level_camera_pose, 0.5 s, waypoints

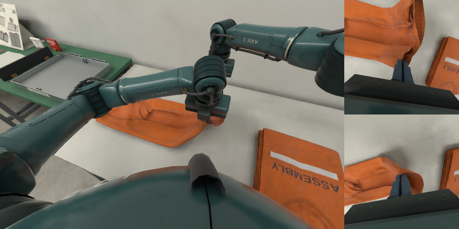R 167 377 459, 6 100 -4, 93 -7 -35, 4. L 111 369 295, 17 96 24, 93 -8 -35, 3. Base. Head 10 50. Camera 1378, 0 77 64, 100 0 0
R542594365506600496593493465004 L528592324517596524593492465003 B500500500 E500500

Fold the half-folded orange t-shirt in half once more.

R542594365506600496593493465003 L528592324518595524593492465000 B501506500
